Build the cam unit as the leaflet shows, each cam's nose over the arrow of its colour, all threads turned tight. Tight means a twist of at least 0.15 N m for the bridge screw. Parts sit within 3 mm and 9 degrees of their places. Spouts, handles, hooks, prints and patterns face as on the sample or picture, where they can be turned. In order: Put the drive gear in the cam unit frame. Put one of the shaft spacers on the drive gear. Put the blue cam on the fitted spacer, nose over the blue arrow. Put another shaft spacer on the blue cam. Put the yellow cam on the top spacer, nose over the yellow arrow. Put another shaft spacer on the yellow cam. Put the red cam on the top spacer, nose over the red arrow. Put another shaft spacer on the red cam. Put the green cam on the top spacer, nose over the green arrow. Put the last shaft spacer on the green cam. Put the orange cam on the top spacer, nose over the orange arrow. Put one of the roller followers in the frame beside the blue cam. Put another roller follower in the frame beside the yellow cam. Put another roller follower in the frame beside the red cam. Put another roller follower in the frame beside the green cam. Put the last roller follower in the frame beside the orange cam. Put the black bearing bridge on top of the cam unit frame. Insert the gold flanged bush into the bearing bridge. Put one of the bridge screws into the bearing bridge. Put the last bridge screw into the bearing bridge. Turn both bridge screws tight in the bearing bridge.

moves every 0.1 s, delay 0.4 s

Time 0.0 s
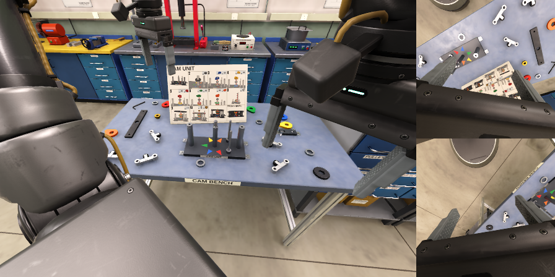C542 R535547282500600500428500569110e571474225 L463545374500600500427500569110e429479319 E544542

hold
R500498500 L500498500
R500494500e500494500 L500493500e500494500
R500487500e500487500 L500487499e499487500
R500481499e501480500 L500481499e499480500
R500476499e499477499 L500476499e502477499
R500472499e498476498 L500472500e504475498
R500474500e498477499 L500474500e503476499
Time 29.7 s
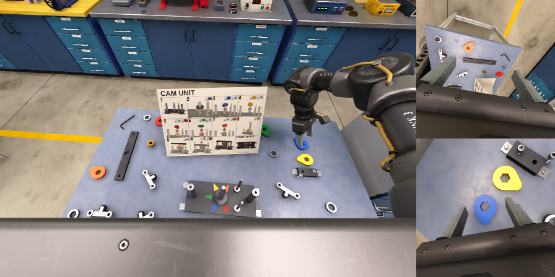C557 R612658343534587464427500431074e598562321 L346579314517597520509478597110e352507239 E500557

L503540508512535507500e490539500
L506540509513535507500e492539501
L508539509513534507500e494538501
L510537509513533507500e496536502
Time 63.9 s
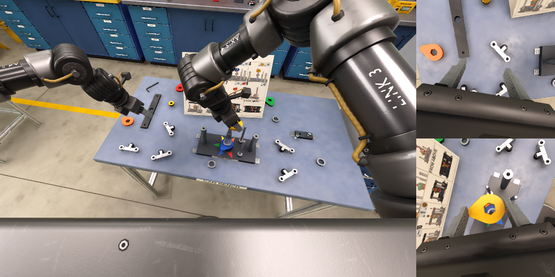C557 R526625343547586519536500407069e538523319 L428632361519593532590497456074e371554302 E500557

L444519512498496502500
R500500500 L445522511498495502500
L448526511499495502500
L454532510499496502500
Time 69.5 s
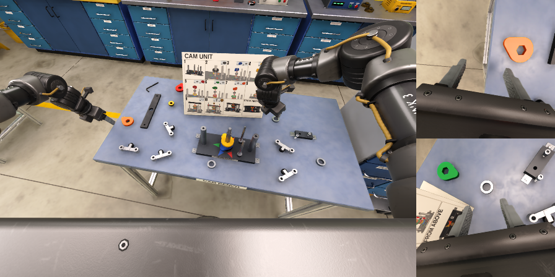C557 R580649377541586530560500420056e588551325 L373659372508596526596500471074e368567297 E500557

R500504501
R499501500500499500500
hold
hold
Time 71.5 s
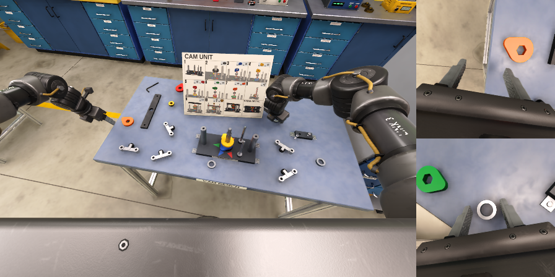C557 R591668384539586534565500424049e592569322 L373660372508596526596500471074e368567297 E500557

hold
R500494499
R499486499500499500500
R494473497500496500500
R487464492500493500500
R476459486500490500500
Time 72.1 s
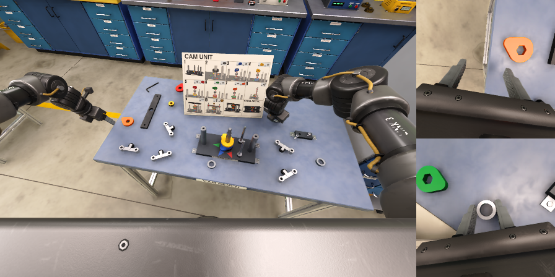C557 R591668384539586534565500424037e592569322 L373660372508596526596500471074e368567297 E500557

R468459479500488500500
R461462476500488500500
R457466474500488500500e493472504
R454470472499487500500
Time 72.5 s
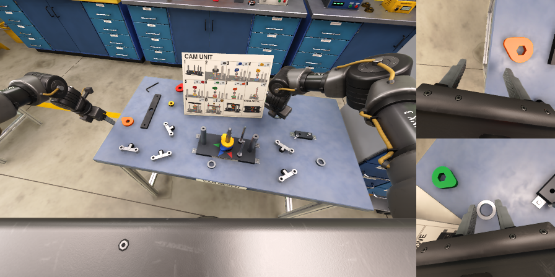C557 R588656382537586537570500429037e596562322 L373660372508596526596500471074e368567297 E500557

R453473471499487500500e479472506
R451476470499487500500e470470507
R451479469500488500500e460467507
R450481468500488500500e459470505
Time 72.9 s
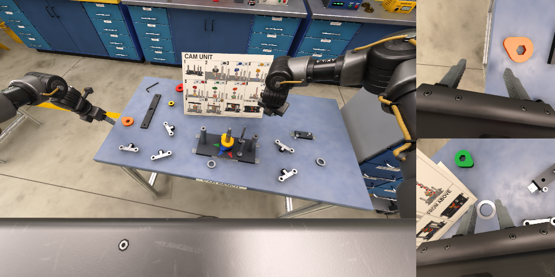C557 R572641372529585543582501442037e598550322 L373660372508596526596500471074e368567297 E500557

R450482468499488500500e455472503
R451485469499488499500e452475501
R452487470500488499500e452477499
R456491472500489500500e452479495
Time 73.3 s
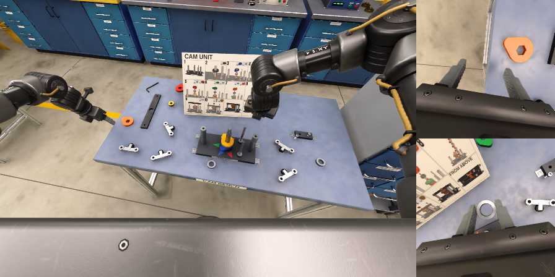C557 R552632360521585548591501458037e587538324 L373660372508596526596500471074e368567297 E500557

R462495476500491500500e458483494
R474500483499494500500e471492496
R485503490499496500500
hold
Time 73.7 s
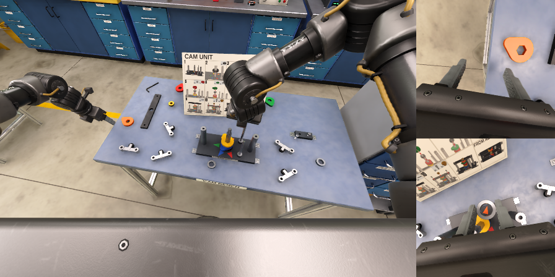C557 R532626347514585550597500474037e568527325 L373660372508596526596500471074e368567297 E500557

R499502499
hold
hold
hold
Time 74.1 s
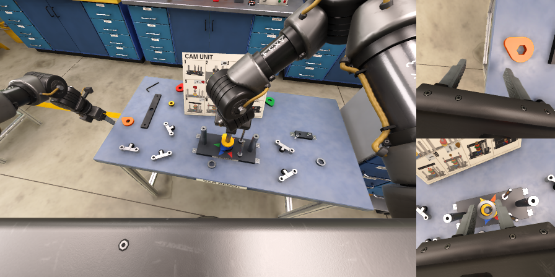C557 R523626341510586551598500482037e555523323 L373660372508596526596500471074e368567297 E500557

R499504500
R499509500
R500518500
R500526500
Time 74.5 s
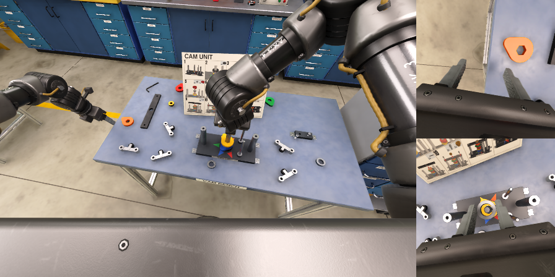C557 R522626341509586551598500482037e555524323 L373660372508596526596500471074e368567297 E500557

R500533500
R500536500
R499537499
R499534500e495530503
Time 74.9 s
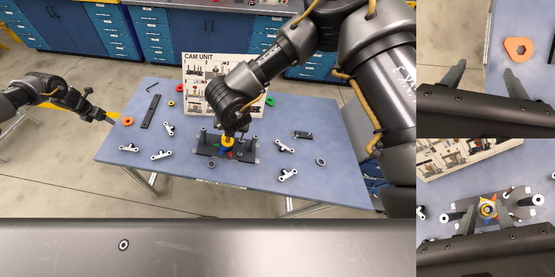C557 R522631341510586551598500482037e554527324 L373660372508596526596500471074e368567297 E500557

R499525500e496520501
R499514499
R499506499
hold
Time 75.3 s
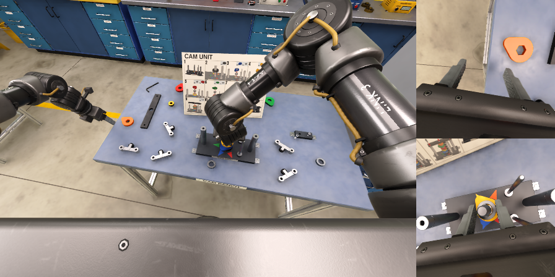C557 R522646341510586551598499482037e552540326 L373660372508596526596500471074e368567297 E500557

hold
hold
R499499499
R499494499
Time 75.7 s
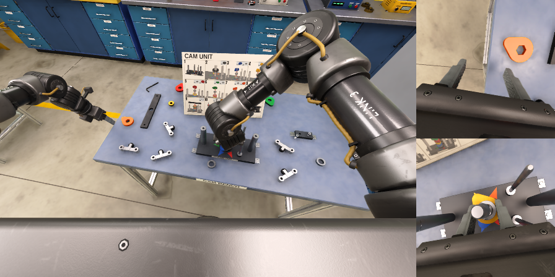C557 R522650342510585551598500482037e551546327 L373659372508596526596500471074e368567298 E500557

R499486499
R499477500
R499472499
R499470499
R499469499
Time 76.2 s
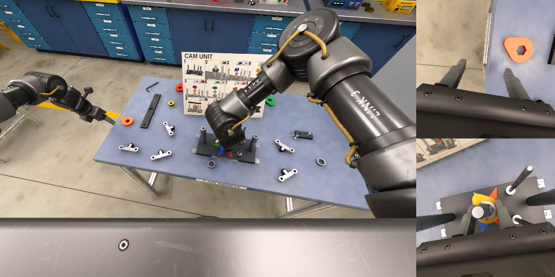C557 R522649341510586551598500482037e551545326 L373659372508596526596500471074e368567297 E500557

R499469500
R499470499e504472495
R500473499e502474494
R500481500
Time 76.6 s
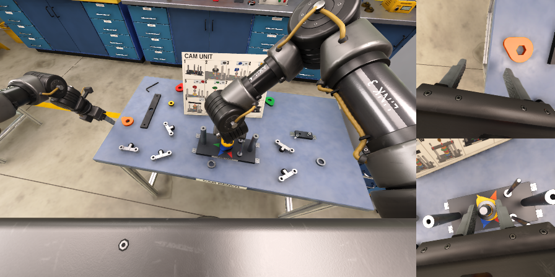C557 R522639341510586551598500482037e552537326 L373659372508596526596500471074e368567297 E500557

R501488500
R501494500
hold
hold
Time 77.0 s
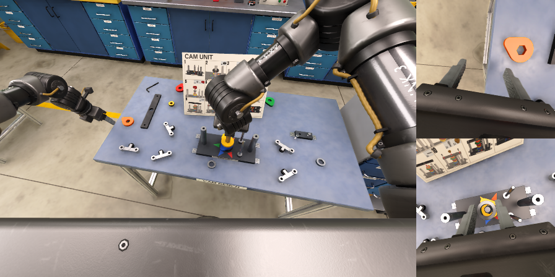C557 R522628341509586551598500482037e554526324 L373660372508596526596500471074e368567298 E500557

hold
R501503500
R502509501
R501517501
R501524501
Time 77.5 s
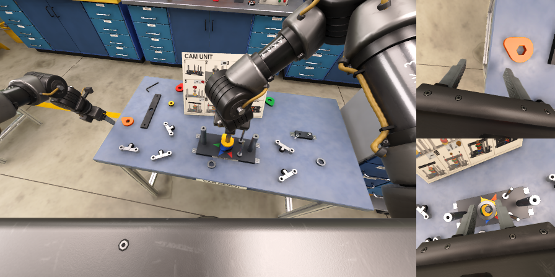C557 R522626341509586551598500482037e555523323 L373660372508596526596500471074e368567297 E500557

R500532500
R500536500
R500536499
R500533500e496529503
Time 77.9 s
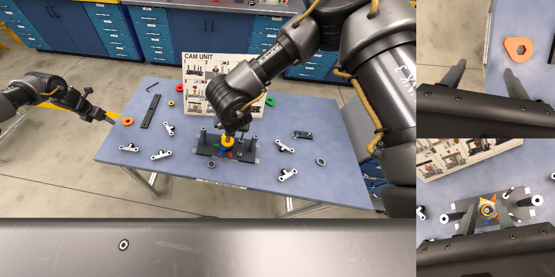C557 R522630341510586551598500482037e554527324 L373659372508596526596500471074e368567297 E500557

R500523500e495518501
R500514500
hold
hold
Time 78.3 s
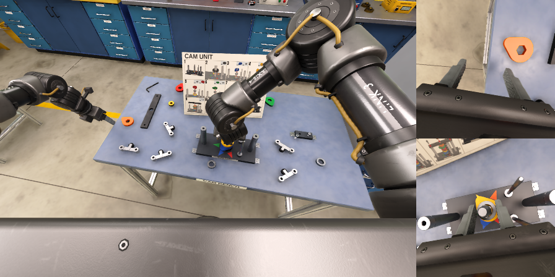C557 R522645342510586551598500482037e553539326 L373660372508596526596500471074e368567297 E500557

R500500500
hold
hold
R500500500500500500513
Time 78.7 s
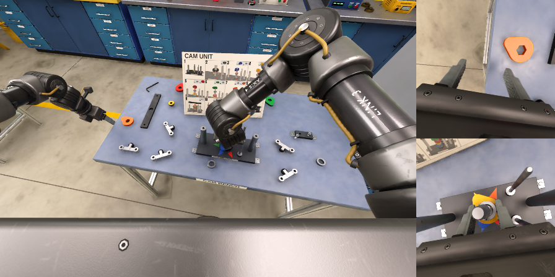C557 R522650342510586551598500482037e552545327 L373659372508596526596500471074e368567297 E500557

hold
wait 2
R500496499
R500490499
R500479500
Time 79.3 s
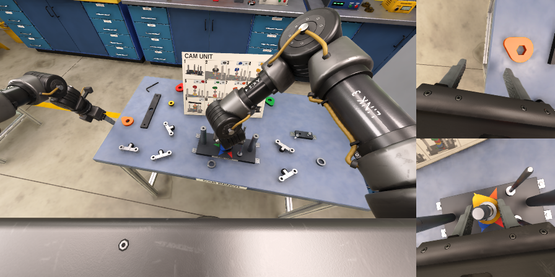C557 R522650342510586551598500482050e552545327 L373659372508596526596500471074e368567297 E500557

R501467500
R503455499499498500500
R507449496497496499500
R519454493494493497500e531453491
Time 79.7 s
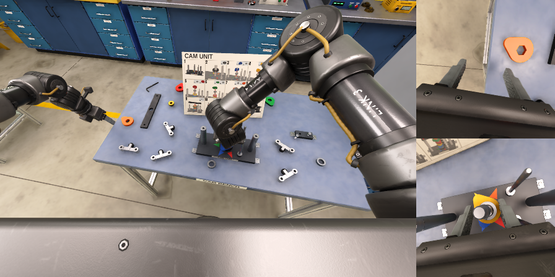C557 R522648341509586551598500482050e552543326 L373659372508596526596500471074e368567297 E500557

R536467488491490496500
R549484483489489496500
R557497481488488497500
R558507481489488497506
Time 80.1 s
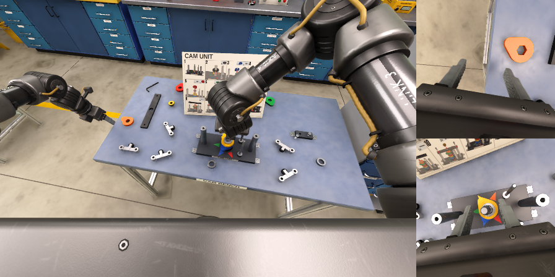C557 R523631341508587549599499485050e557529325 L373659372508596526596500471074e368567297 E500557

R556512481489488497500e574517485
R554516480489487497500e576525480
R554519480489487498500
R554522481490487499500e568531468
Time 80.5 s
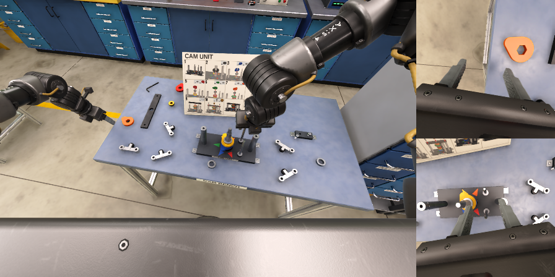C557 R541623335506592538600493501050e581519321 L373660372508596526596500471074e368567297 E500557

R553525482490487499500e563534464
R552528482489487499500
R549530483490486500500e545533462
R543532484491487500500e536533466
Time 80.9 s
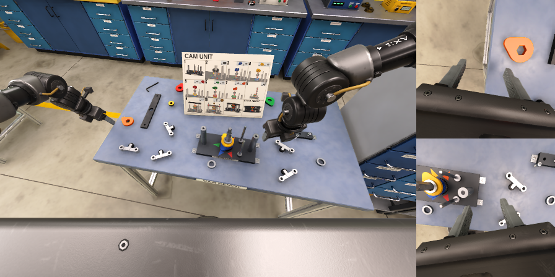C557 R563629327504597525598491520056e611528313 L373660372508596526596500471074e368567297 E500557

R535533487492489500500
R524529491493491500500 L500500500
R513521495495494500500
R504512499498496501500
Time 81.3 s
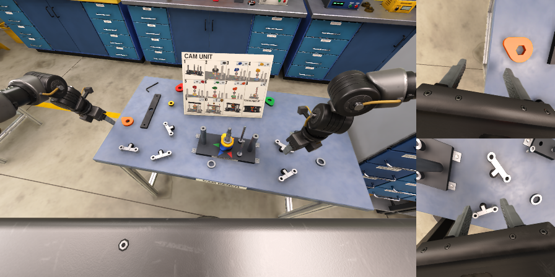C557 R584640320501599511592495538056e634541298 L373659372508596526596500471074e368567297 E500557

R501505500
hold
hold
B504500496
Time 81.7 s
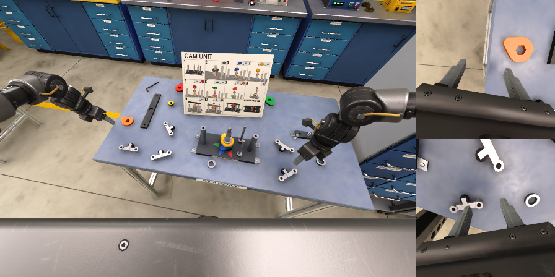C557 R595651316500600501586500550056e640549291 L373659372508596526596500471074e368567297 E500557

R500500500 B514500484
B529499466
R502502503 L503502505 B543498449
B554497437
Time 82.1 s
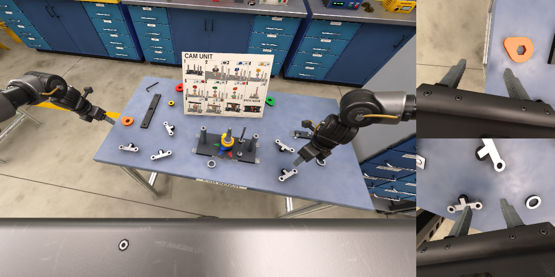C557 R596653316499600500586500552056e641550291 L373659372508596526596500471074e368567297 E500557

R503504504499501500500 L504502506 B559496433
B559496432
R501499497 B555497437
B546498448
